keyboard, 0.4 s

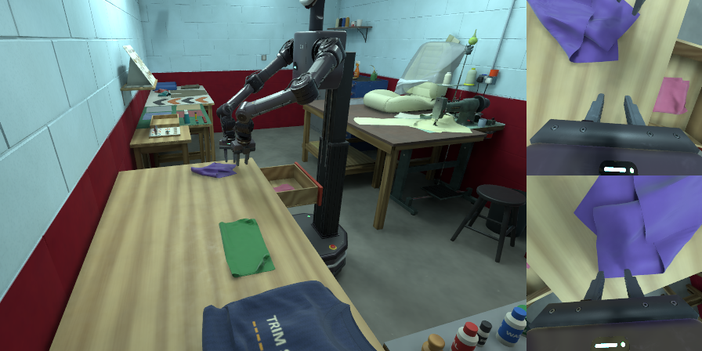R -189 630 1563, 0 100 -2, -99 0 11, 36. L -108 562 1364, -11 97 21, 90 1 44, 36. Base. Camera 1463, 0 42 91, 100 0 0

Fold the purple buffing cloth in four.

R> d1 f15 i1
